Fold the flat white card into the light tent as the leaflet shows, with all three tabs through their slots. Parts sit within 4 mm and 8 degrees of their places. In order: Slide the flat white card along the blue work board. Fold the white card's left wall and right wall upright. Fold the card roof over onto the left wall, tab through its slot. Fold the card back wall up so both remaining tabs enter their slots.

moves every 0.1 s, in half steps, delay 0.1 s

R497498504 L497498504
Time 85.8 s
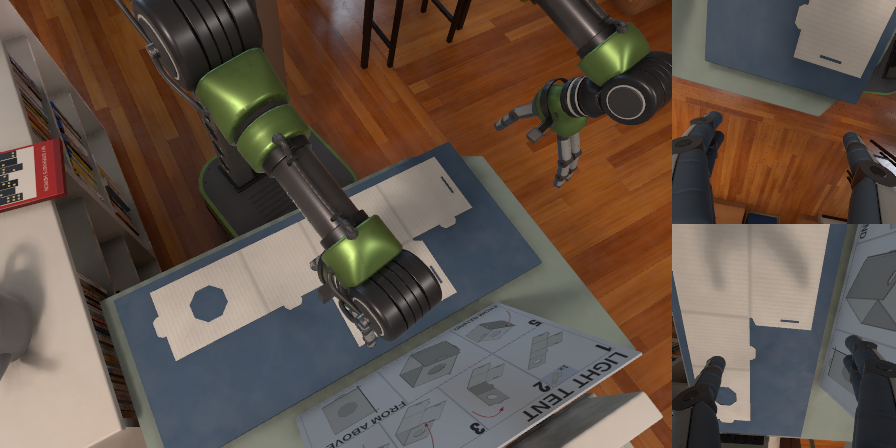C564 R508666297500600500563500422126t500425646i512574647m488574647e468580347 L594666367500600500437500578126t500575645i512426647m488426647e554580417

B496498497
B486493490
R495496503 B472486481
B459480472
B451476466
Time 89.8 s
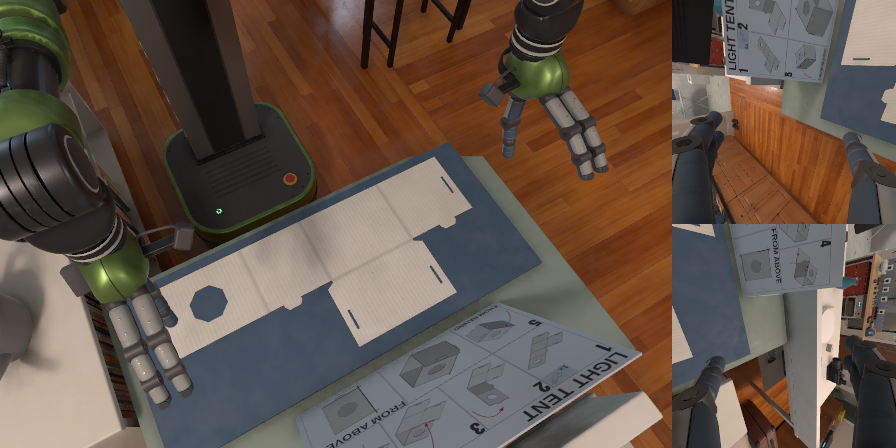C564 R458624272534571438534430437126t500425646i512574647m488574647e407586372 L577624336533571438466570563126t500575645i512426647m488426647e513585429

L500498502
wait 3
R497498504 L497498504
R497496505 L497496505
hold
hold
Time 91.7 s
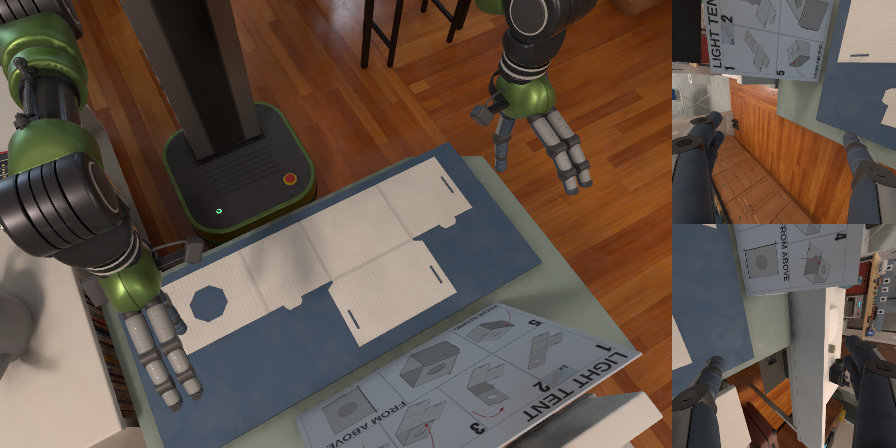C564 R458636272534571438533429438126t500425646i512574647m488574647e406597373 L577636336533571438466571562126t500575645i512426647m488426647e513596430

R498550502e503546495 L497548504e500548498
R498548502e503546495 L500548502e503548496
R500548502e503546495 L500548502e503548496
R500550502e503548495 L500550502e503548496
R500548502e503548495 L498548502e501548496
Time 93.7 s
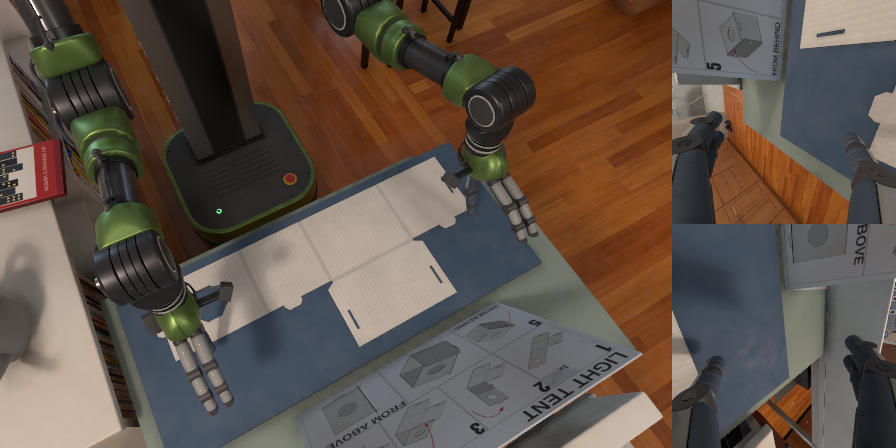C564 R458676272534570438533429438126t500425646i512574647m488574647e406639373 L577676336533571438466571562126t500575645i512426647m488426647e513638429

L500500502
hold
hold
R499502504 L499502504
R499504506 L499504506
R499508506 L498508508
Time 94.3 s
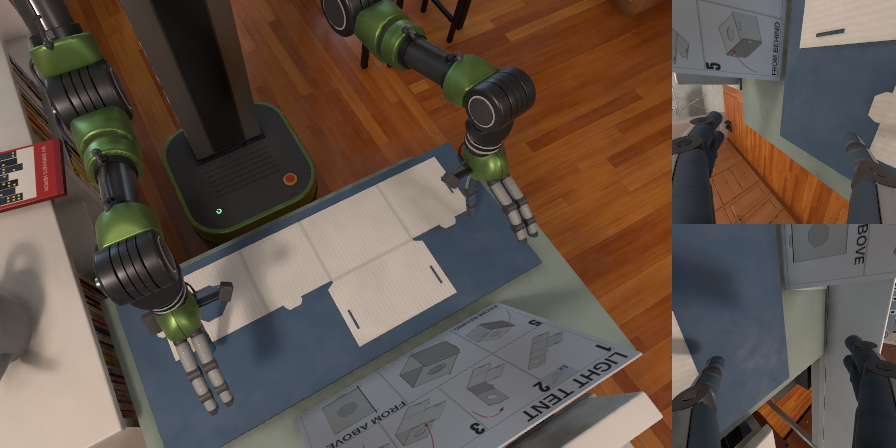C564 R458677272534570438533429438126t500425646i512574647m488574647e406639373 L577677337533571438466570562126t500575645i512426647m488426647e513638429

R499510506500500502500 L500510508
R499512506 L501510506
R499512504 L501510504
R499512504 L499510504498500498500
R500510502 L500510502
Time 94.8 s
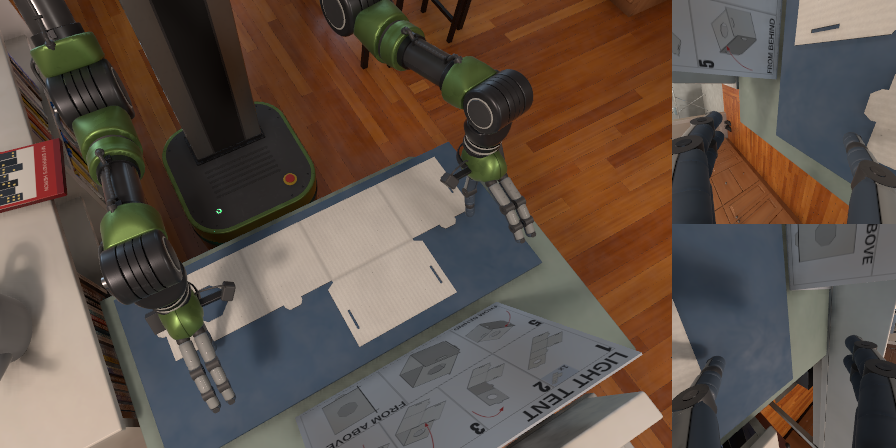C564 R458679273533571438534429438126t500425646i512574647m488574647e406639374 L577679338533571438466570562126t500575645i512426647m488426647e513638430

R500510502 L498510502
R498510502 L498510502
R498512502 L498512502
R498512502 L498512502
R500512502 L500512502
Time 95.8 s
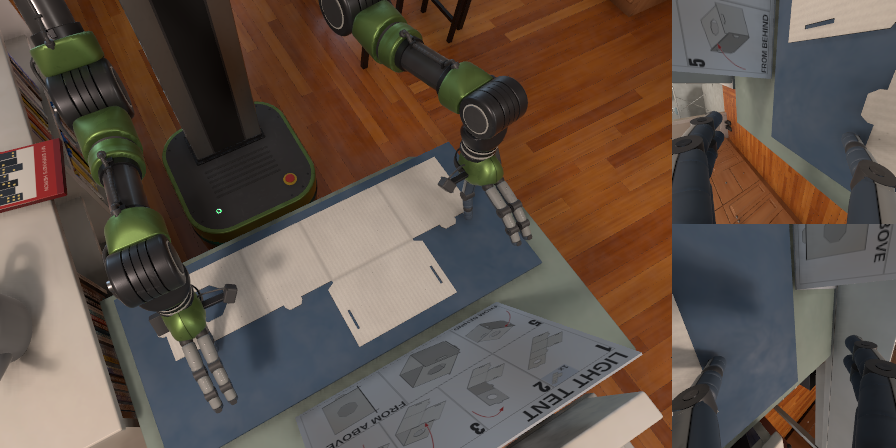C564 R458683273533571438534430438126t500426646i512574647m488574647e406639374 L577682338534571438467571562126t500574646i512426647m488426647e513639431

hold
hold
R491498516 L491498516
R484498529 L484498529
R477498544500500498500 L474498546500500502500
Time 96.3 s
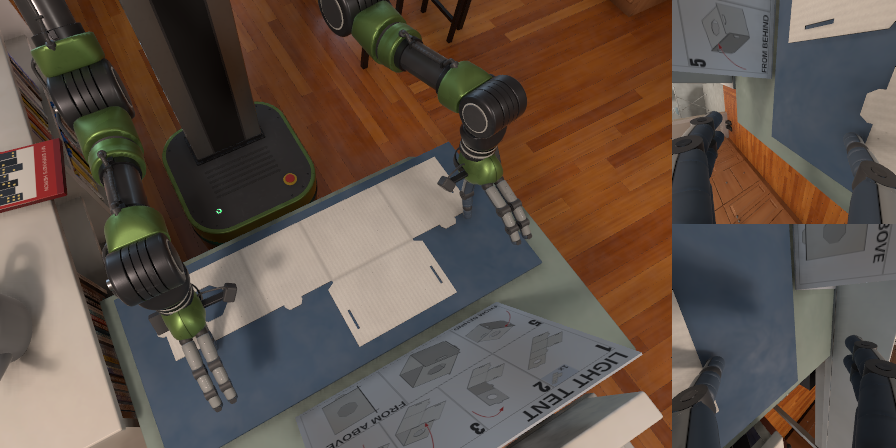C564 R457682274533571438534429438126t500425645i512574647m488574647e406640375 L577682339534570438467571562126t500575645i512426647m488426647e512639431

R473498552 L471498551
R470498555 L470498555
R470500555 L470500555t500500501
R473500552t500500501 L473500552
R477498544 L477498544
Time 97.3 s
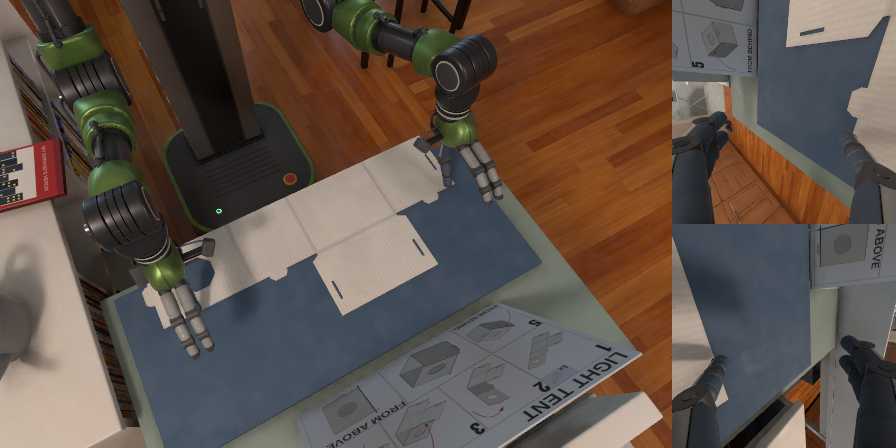C564 R448680292534569436532428439117t500432647i512566647m488566647e398651390 L567679357533569435468572561117t500568646i512434647m488434647e503650446

R451496621474508487500t500510499i500490499m500490499 L434496613473528490500t500489500i500511500m500511500
R450506624470508486500t500512500i500489500m500489500 L431504617469530490500t500488500i500511500m500511500
R450514623470508486500t500512500i500489500m500489500 L432514613467530491500t500489500i500511500m500511500
R454522617468508485500t500512500i500488500m500488500 L435522609467530493500t500489500i500511500m500511500
R455524611468510485500t500512500i500488500m500488500 L440524602465530493500t500489500i500511500m500511500
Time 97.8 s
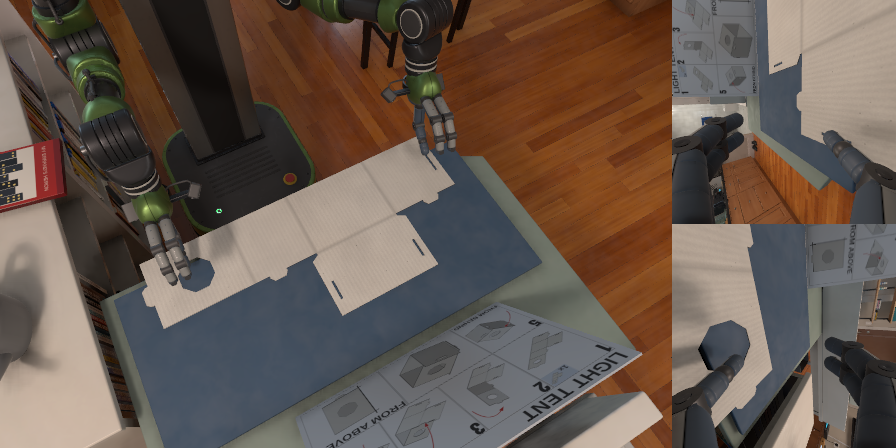C564 R438679315535553423522415452088t500447646i512552647m488552647e383659422 L554679378523553419484585551087t500553646i512448647m488448647e484659472

R461530598468510487500t500512500i500488500m500488500 L447528587465530493500t500489500i500511500m500511500
R469532583468510487500t500512500i500488500m500488500 L457532571464530495500t500489500i500511500m500511500
R478540567466510487500t500512500i500488500m500488500 L469540553466530497500t500488500i500512500m500512500
R484548556466508489500t500512500i500488500m500488500 L478550538465532499500t500488500i500512500m500512500
R488558547467508489500t500512500i500488500m500488500 L482558529467532501500t500488500i500512500m500512500
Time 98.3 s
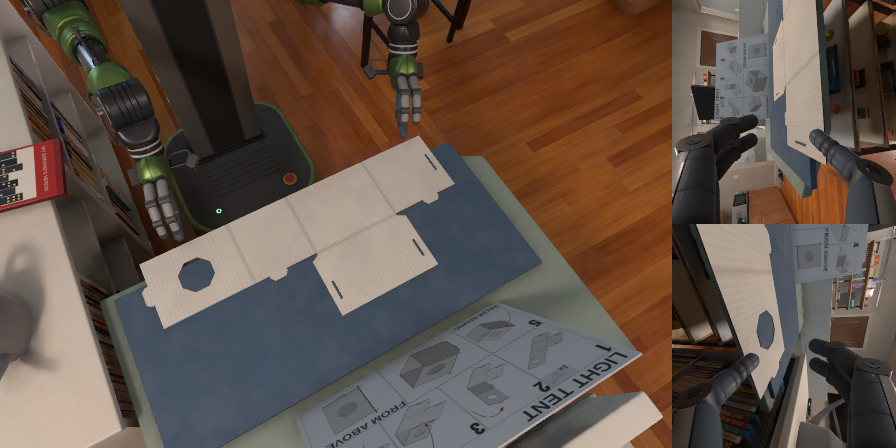C564 R430686336533527409509404474051t500466646i512533647m488533647e363655450 L542686396502527404498596527052t500535646i512465647m488465647e465659485

R492560537467508489500t500512500i500488500m500488500 L486562520467530501500t500487500i500513500m500513500
R499556514469508490500t500503499i500497499m500497499 L486556499469526502500t500497499i500502499m500502499
R508546489471506490500t500511497i500491498m500491498 L488546477471520502500t500492497i500507498m500507498
R515530464481502492500t500502500i500498500m500498500 L492530460481514502500t500496500i500504500m500504500
R517518455489500496500t500510497i500492498m500492498 L497518454489508502500t500493498i500505499m500505499
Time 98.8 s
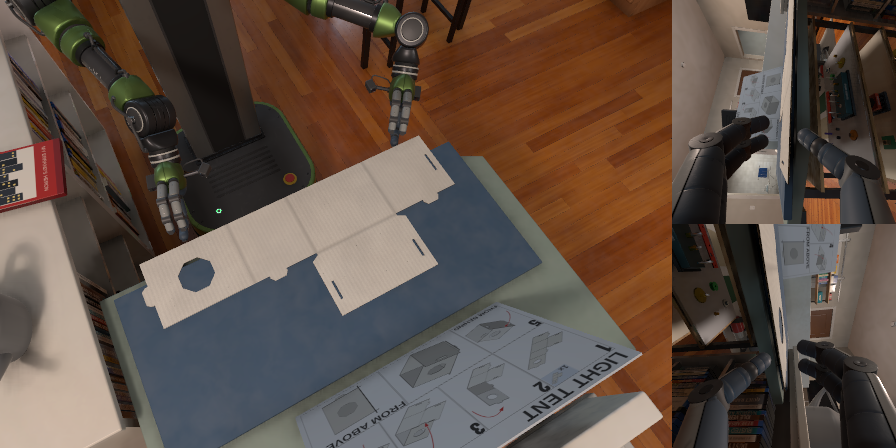C564 R429698340528503404501400497025t500479644i512521646m488521646e355652451 L538698397482503402500600503028t500522644i512477646m488477646e469659481

R511506466496500499500t500500501i500499501m500499501 L499506465t500487496i500510497m500510497
Rt500505499i500496499m500496499 Lt500500501i500502501m500502501
R499498496t500511496i500491497m500491497 Lt500497500i500503500m500503500
Rt500501500i500499500m500499500 Lt500492497i500508498m500508498
Rt500495502i500502501m500502501 Lt500504502i500499501m500499501
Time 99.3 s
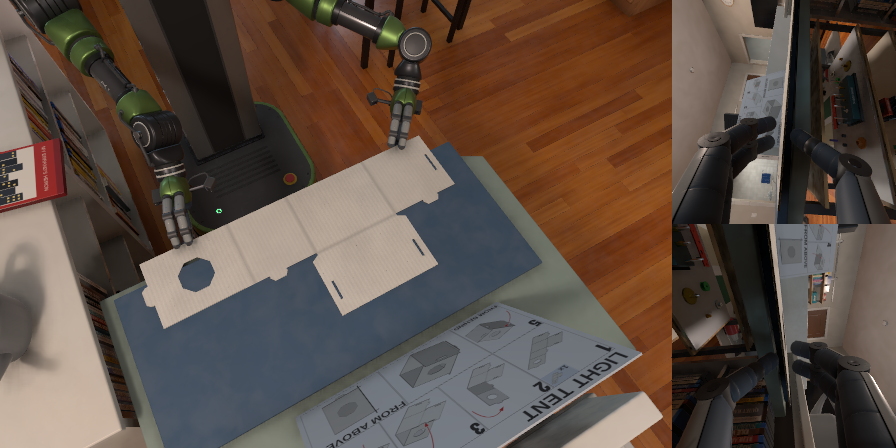C564 R431699334528500404500400500008t500488642i512514644m488514644e360655448 L538699391480500402499600500015t500515644i512483646m488483646e474659480

Rt500496504i500501503m500501503 L500500500t500501502i500501501m500501501
R502500492500502500500t500500502 L495500493t500502503i500500502m500500502
R503500486i500497501m500497501 L493500486i500503501m500503501
R503500486t500505500i500495500m500495500 L493500486500500498500t500496500i500504500m500504500
Rt500505500i500494500m500494500 Lt500496500i500505500m500505500
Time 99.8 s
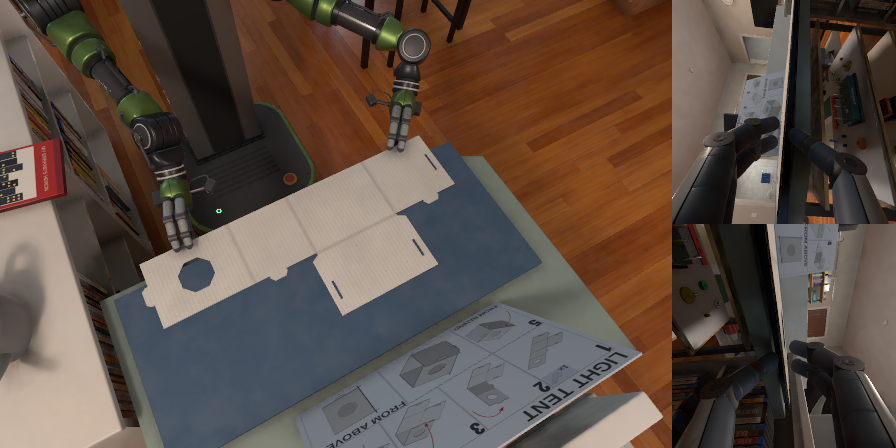C564 R432699333528500404500400500011t500486645i512514647m488514647e361655447 L537699389480500402499600500009t500513645i512487647m488487647e474659480

Rt500505500i500494500m500494500 Lt500496500i500505500m500505500
Rt500505500i500494500m500494500 Lt500496500i500505500m500505500
Rt500505500i500494499m500494499 L498498502t500496500i500505500m500505500
R500496502t500505498i500495498m500495498 Lt500499500i500501500m500501500
R500486502496500507500t500513492i500489494m500489494 Lt500492496i500507497m500507497
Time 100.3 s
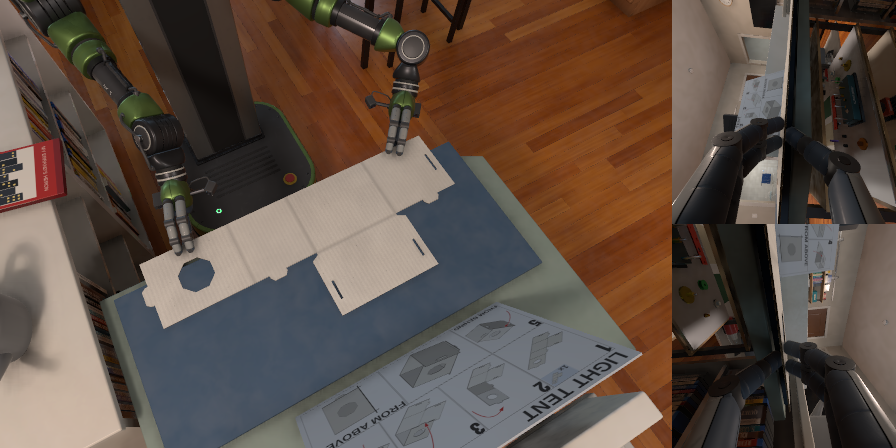C564 R432699332528500404500400500000t500491646i512507647m488507647e361655447 L537699389480500402500600500000t500509646i512492647m488492647e474659480

R500470502493500515500t500521486i500483490m500483490 Lt500483490i500514492m500514492
R504450503487500526500t500523486i500482490m500482490 Lt500477486i500519490m500519490
R507430506481500533500t500522487 Lt500479487
R514414509477500542500 Lt500479488
R522400513473500550500
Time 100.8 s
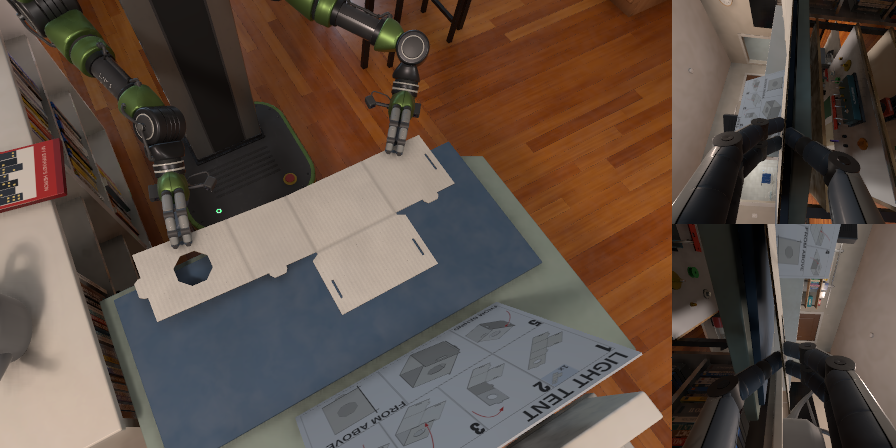C564 R433690333528496404516402508000t500493644i512506646m488506646e360655446 L537699389480500402500600500000t500506644i512493646m488493646e473659480

R533394519470500555500
R542392523468500557500
R551396529468500557500
R559402532468500557500
R568410536470502557500
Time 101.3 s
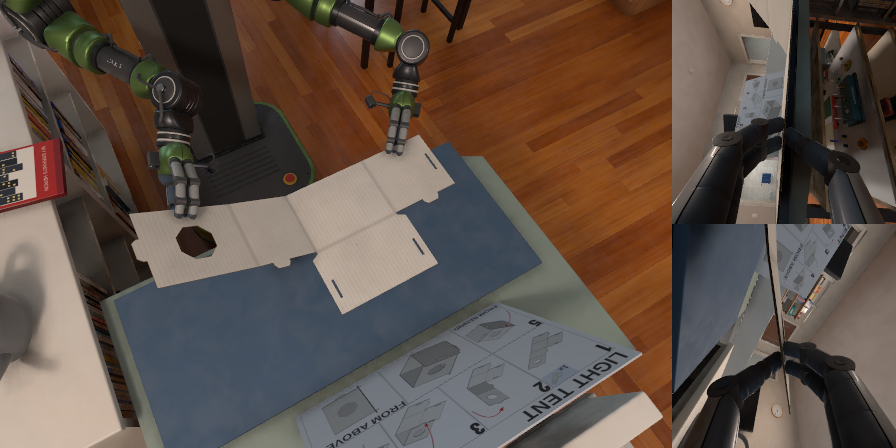C564 R441668337532487406553420529000t500493644i512506646m488506646e358656440 L537699389480500402500600500000t500506644i512493646m488493646e474659480

R575416540470502557500
R581426543470500557500
R586434546468500557500
R590446549468500559500
R595454552468500559500
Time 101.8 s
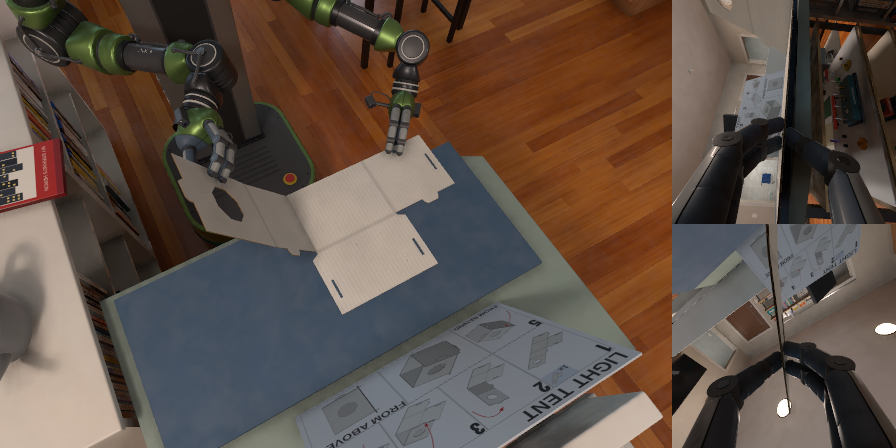C564 R458651346538481410580458543000t500493644i512506646m488506646e367659431 L537699389480500402500600500000t500506644i512493646m488493646e473659480

R595466552470500557500
R594476550470500557500
R586488546470500557500
R579496543469498559500
R570506539469498559500
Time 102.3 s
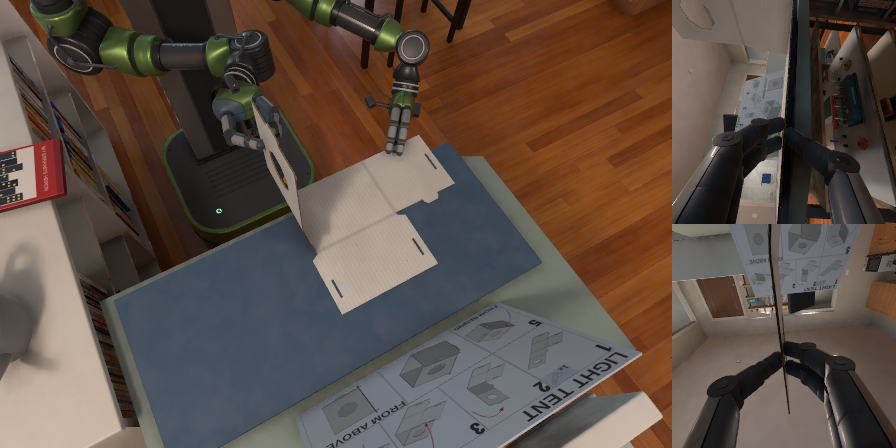C564 R478644357547479414588505547000t500493644i512506646m488506646e381660426 L537699389480500402500600500000t500506644i512493646m488493646e473659480

R563512533469498559500
R551518529470500557500
R546522526470500557500 L498498500500500498500
R540528523470500557500 L498492500504500491500
R535530519469498559500 L498484500510500482500
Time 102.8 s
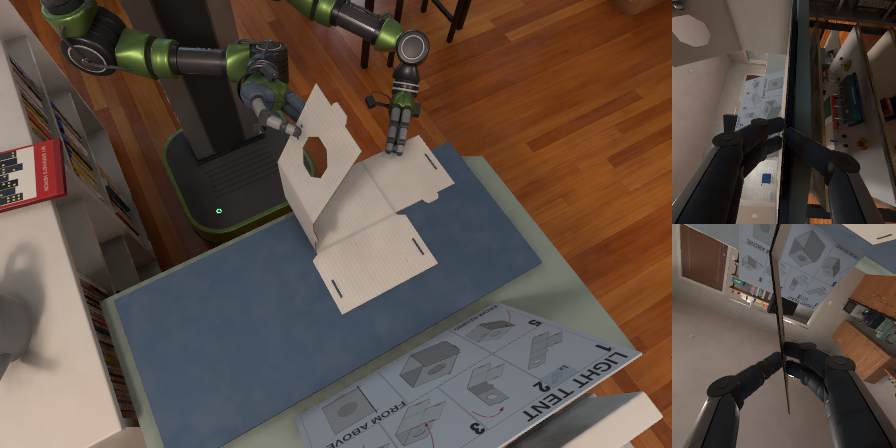C564 R490647364556482419576551540000t500493644i512506646m488506646e387659425 L537699389480500402501600500000t500506644i512493646m488493646e473659480

R531534519469498559500 L496474501517500467500
R525536515470500557500 L492466498523500456500
R523540515470500557500 L489458496530500445500
R520542512470500557500 L483454492533500437500i500519490m500518490
R516544509470498557500 L480450490534500433500
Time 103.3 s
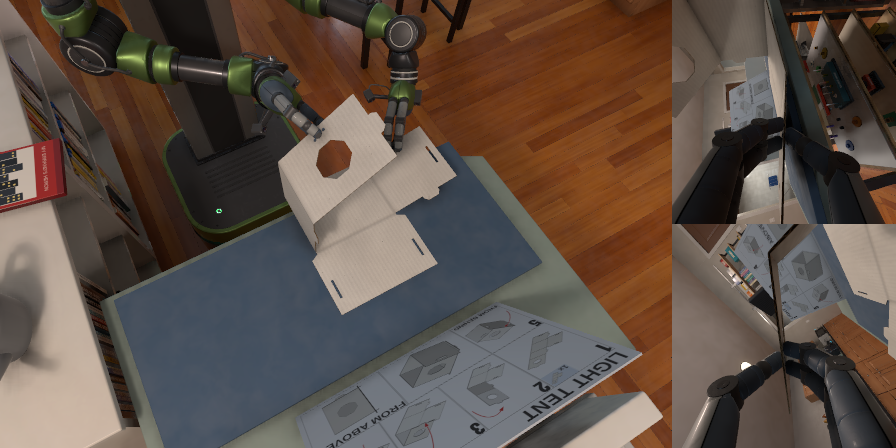C564 R497655367562490422545586524000t500493644i512506646m488506646e387659425 L536694388483522404529594516000t500506644i512493646m488494646e468659484

R511544508470498555500 L474452488534500432500
R507542506473498550500 L470456486534500432500
R503536505477500542500 L464460485535500430500
R502528502483500533500 L463466482535500430500
R500522502487500524500 L461472480534500432500
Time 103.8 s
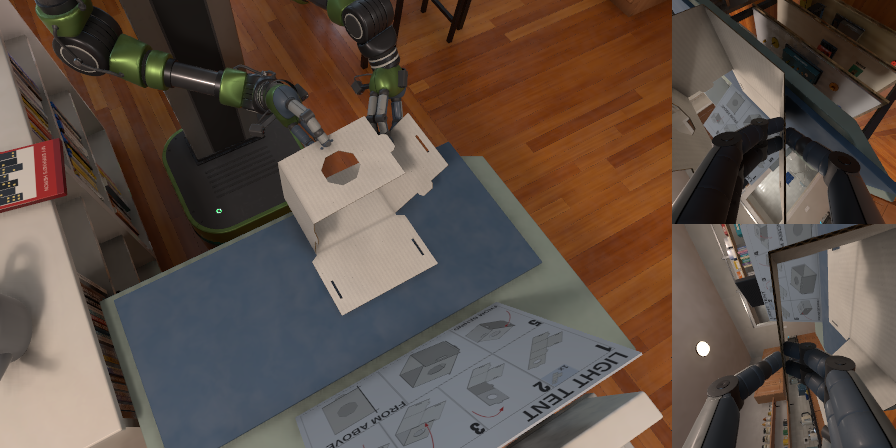C564 R500665369565498424509599505000t500493644i512506646m488506646e384660425 L531685385502551414570561538000t500507644i512493646m488494645e465657493

R500512500493500515500 L463478480531500439500
L469484483525500450500
L476490487520500463500
L483496492513500474500
R498498502 L491498496
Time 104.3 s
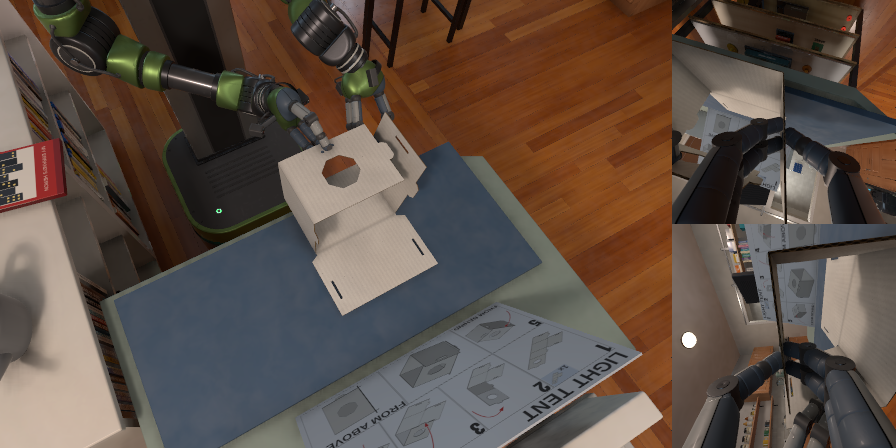C564 R500667369565500424500600500000t500493644i512506646m488506646e383660426 L525681382523562425586523546000t500507644i512493646m488494645e472657497

hold
hold
Li500520490m500517492
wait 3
R500500500
hold
hold
L498500500500500498500
L494500499504500493500
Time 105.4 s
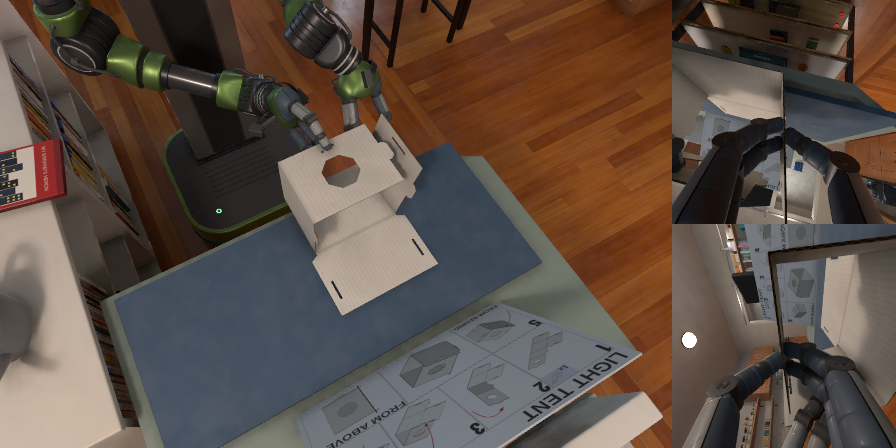C564 R500667369565500424500600500000t500493644i512506646m488506646e383660426 L524681382526563427587517546000t500507644i512493646m488494646e473658496

L491498496507500485500
L487498493510500482500
L485498493512500480500
L485500493510500480500
L485500493510500480500
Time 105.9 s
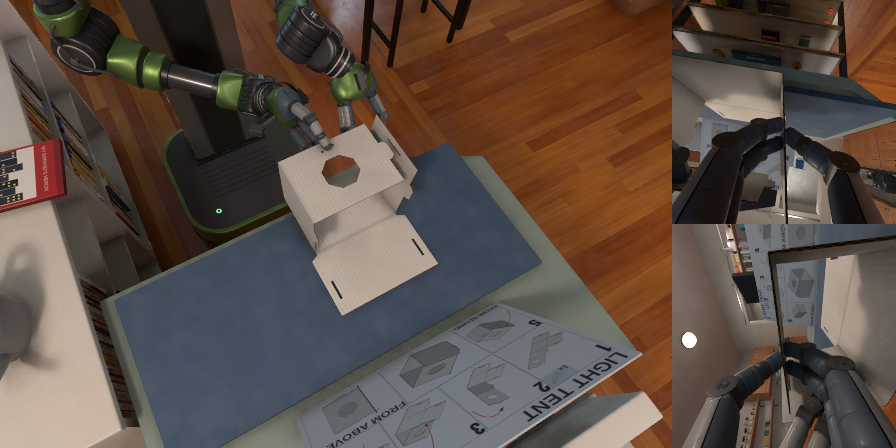C564 R500667369565500424500600500000t500493644i512506646m488506646e383660426 L522680381532564430588507547000t500507644i512493646m488494646e475658495

R500500500 L485500493510500480500
L485500493510500482500
L489502496509500486500
L492502498506498491500
L496502499503500495500
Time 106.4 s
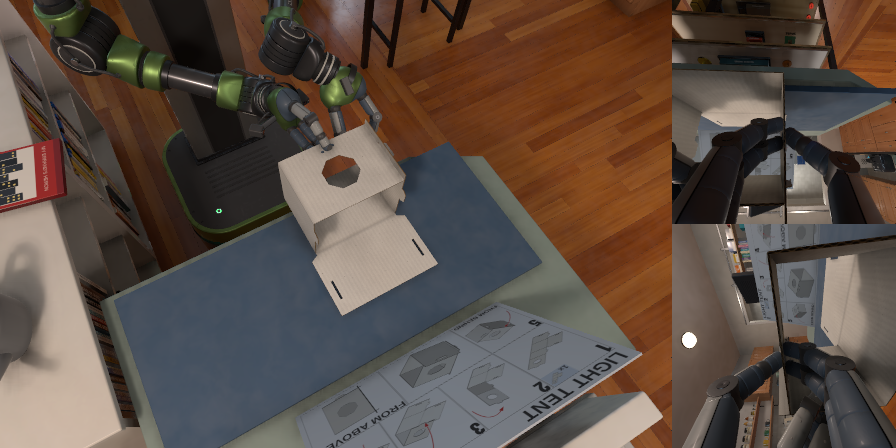C564 R500667369565500424500600500000t500493644i512506646m488506646e383660426 L520680379541564435588491547000t500507644i512493646m488495646e477658493

hold
hold
L496498499t500481490i500519490m500514493
L496496499t500491496i500509496m500506497
L495494503t500501500i500499500m500499500
L492492509t500501500i500498500m500498500
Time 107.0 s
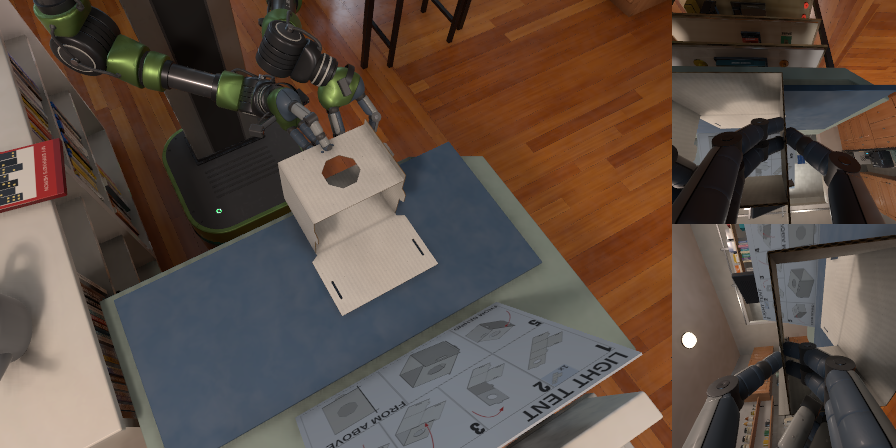C564 R500667369565500424500600500000t500493644i512506646m488506646e383660426 L519680379542564436588489547000t500508644i512493646m488495646e477659492

L485486525t500502500i500497500m500497500
L477480542t500503499i500496500m500496500
L474478556499500504500t500509499i500490500m500489500
L483478564498500510500t500511500m500490501
L513480566495504525500t500507501m500491501
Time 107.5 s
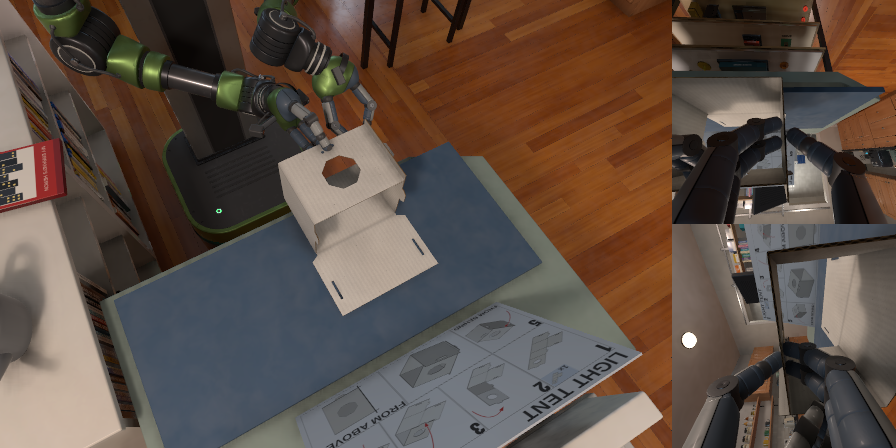C564 R500667369565500424500600500000t500493644i512506646m488506646e383660426 L516677385542564436588489547006t500513644i512488646m488490646e478658498

L548482565492506541500t500504501i500496500m500494501
L572484549490508551500t500504500i500495500m500494500
L583486533487508554500t500504500m500495500
L586488518487508554500t500502500m500497500
L594492491485510562500t500509500i500490500m500490500
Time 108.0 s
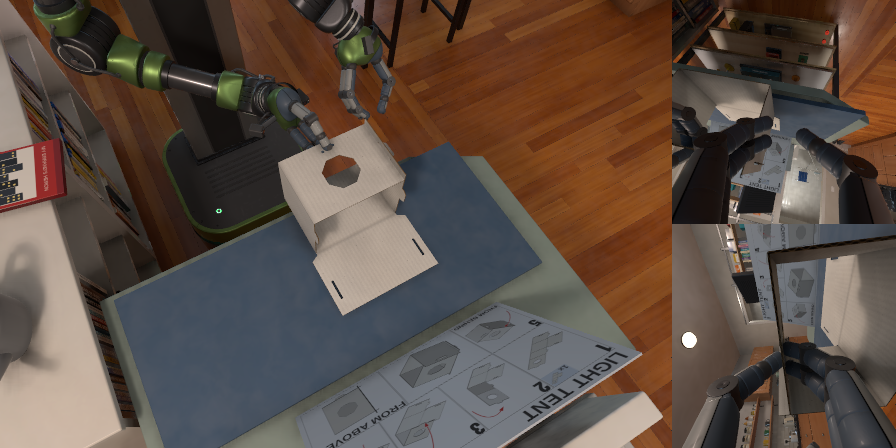C564 R500667369565500424500600500000t500493644i512506646m488506646e383660426 L523674397523569431589514543025t500522645i512480646m488480647e467655505

L597496463483512572500t500517500i500483500m500483500
L600500431481514582500t500524500i500476500m500476500
L594502409480516586500t500527500i500473500m500473500
R497502504496500497500 L584504389481516584500t500526500i500472500m500473500
R492504511491500494500 L573506372483514582500t500520500m500480500
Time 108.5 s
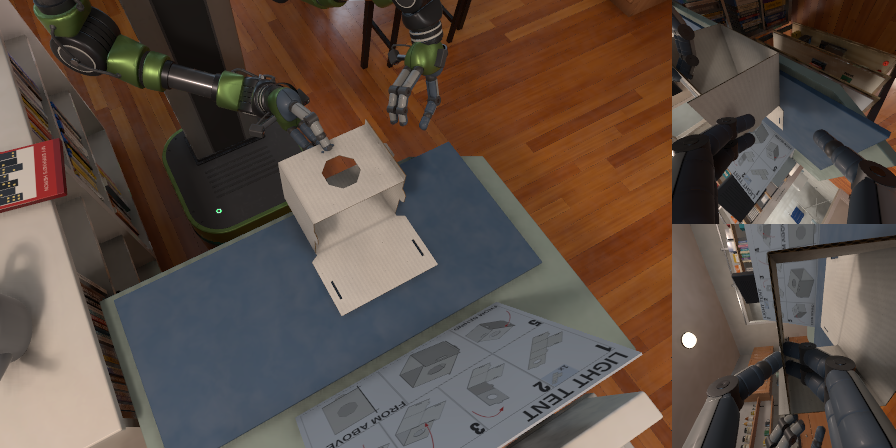C564 R500667369565500424500600500000t500493644i512506646m488506646e383660426 L545674388477558422568567530072t500545646i512456647m488456647e481659475

R489506516485500493500 L552508364485512572500
R488508520483500492500 L531512359487510563500
R488508518484500491500 L507518365490508549500
R488508518484500491500 L494520372492506539500i500499500
R489508516486498491500 L483522382496504532500
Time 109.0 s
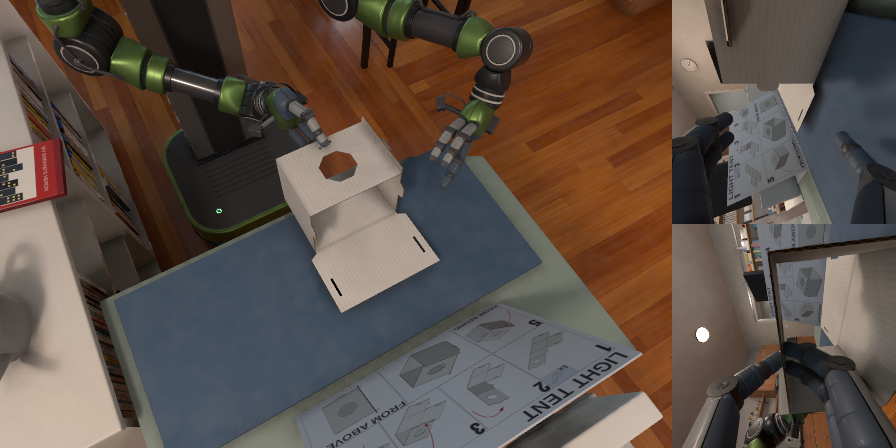C564 R499668372564490424505600491000t500493644i512506646m488506646e384659425 L556676359445527421526596515111t500565646i512437647m488437647e513649452

R491506513489498494500 L480520390497502526500
L482516421499502516500
hold
L492504488
hold
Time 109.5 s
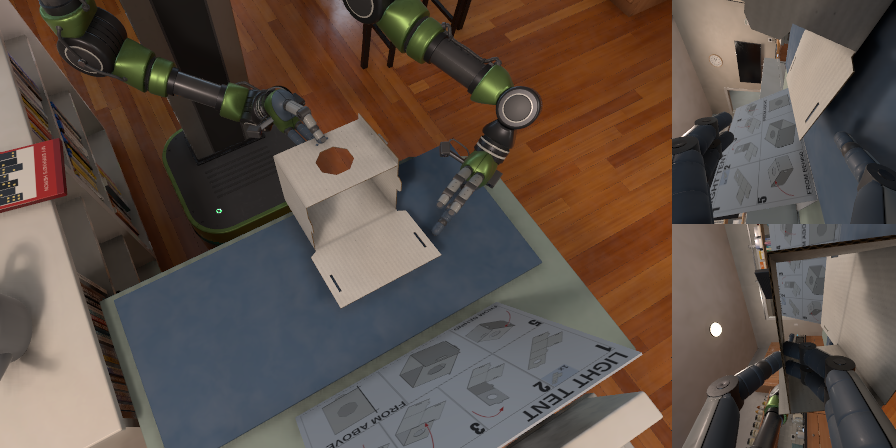C564 R498669374564482426509598484000t500493644i512506646m488506646e386659425 L554679338439514422508599511111t500565646i512436647m488437647e523637437

hold
hold
hold
L496500499
R496498499
L496498499
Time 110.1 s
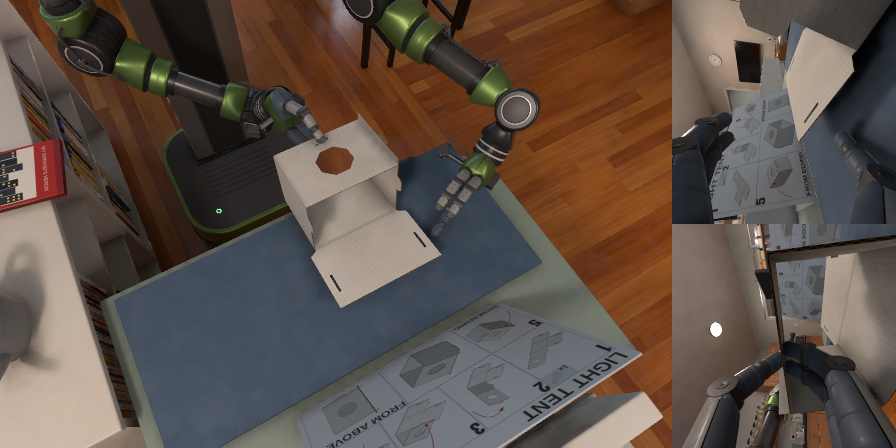C564 R498669374564482426509598484000t500493644i512506646m488506646e386659425 L553679338439514422509599511111t500565646i512436647m488437647e523637437

hold
hold
L477498473
L456500448
L446500436
L452496445
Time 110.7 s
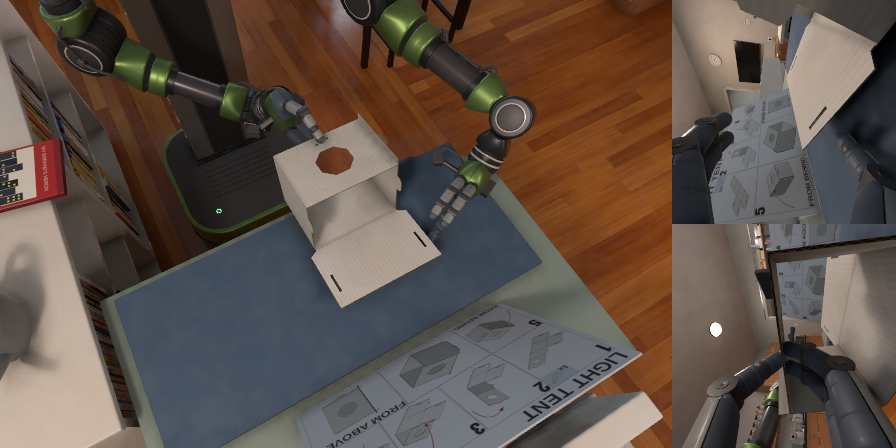C564 R497669374564482426509598484000t500493644i512506646m488506646e386659425 L551680334439514422509599511111t500565646i512436647m488437647e522636435

R498498498502500500500 L470478465
R501496494505502503500 L485458483
R508492481514502509500 L498438489500506500500
R517486467524500513500 L502428490500512500500
R525486448530500514500t500521489m500482491 L502420488500520500500
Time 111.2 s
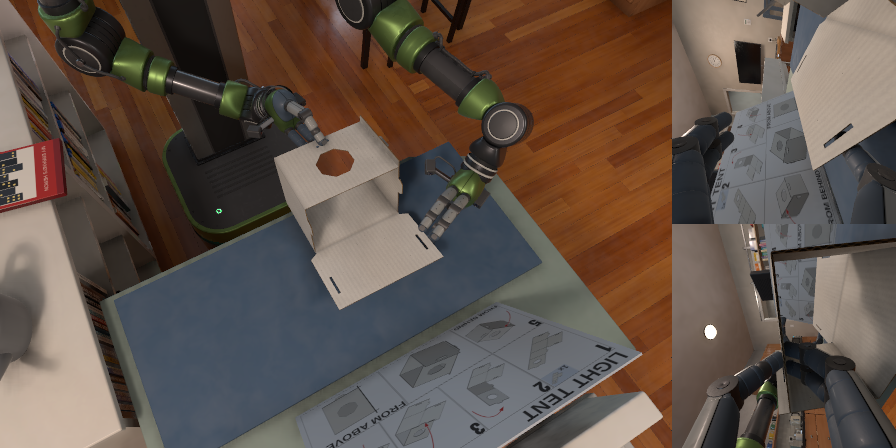C564 R498668372564488424505599489000t500493644i512506646m488506646e385659425 L545673326438514423509599511112t500565646i512436647m488437647e520635431

R531490437528498514500 L502422490500524500500
R534498433520500510500 L499428494500524500500t500499500
R532504435 L498440498500522500500
R528506444t500520489m500480489 L495454503500520500500
R521506455 L492466511500516500500
